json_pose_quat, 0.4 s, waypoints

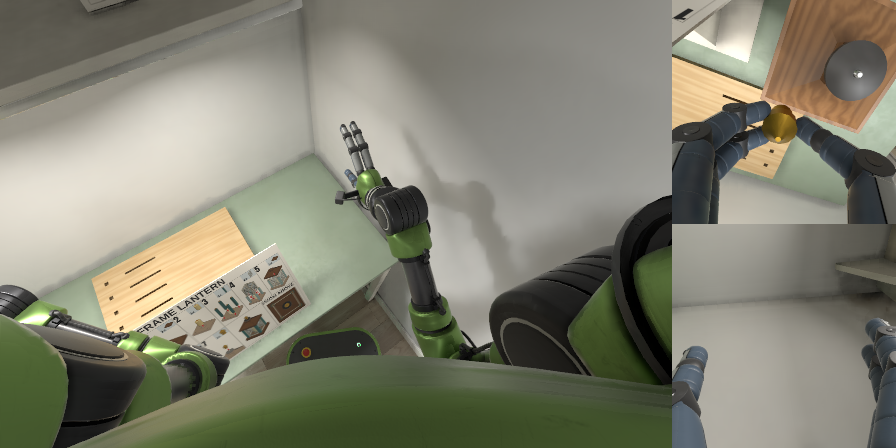R 529 -100 484, 96 25 -8, 7 2 100, 126, tips 0 -75 146, 12 74 147, -12 74 147. L 203 600 283, 2 -5 -100, -67 74 -5, 18, tips 0 16 144, 12 -19 146, -12 -18 146. Base. Head -8 64. Camera 93 -7 1017, 43 -6 -90, -14 -99 0
{"right": {"position": [0.529, -0.100, 0.484], "rotation": [0.415, 0.447, 0.581, 0.539], "gripper": 0.126, "thumb": [0.000, -0.075, 0.146], "index": [0.012, 0.074, 0.147], "middle": [-0.012, 0.074, 0.147]}, "left": {"position": [0.203, 0.600, 0.283], "rotation": [0.001, 0.359, -0.933, 0.026], "gripper": 0.018, "thumb": [0.000, 0.016, 0.144], "index": [0.012, -0.019, 0.146], "middle": [-0.012, -0.018, 0.146]}, "base": [0.000, 0.000, 0.000], "head": [-0.138, 1.118]}

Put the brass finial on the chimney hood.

{"right": {"position": [0.529, -0.100, 0.485]}, "left": {"position": [0.127, 0.617, 0.290], "rotation": [0.005, 0.481, -0.876, 0.030], "gripper": 0.003, "thumb": [0.000, -0.006, 0.134], "index": [0.012, 0.003, 0.137], "middle": [-0.012, 0.002, 0.137]}, "head": [-0.139, 1.115]}
